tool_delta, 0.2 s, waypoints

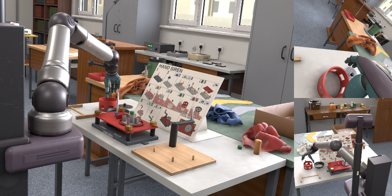R -165 418 1779, 0 100 0, 2 0 100, 96, tips 15 -21 118, 21 114 119, 4 115 120, -12 116 116, -28 113 96. Base. Camera 489, 2 23 97, 100 -8 0

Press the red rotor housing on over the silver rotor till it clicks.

R503505503500500500500t501499500i500501499m500500500r500500500l500500500 B500500500
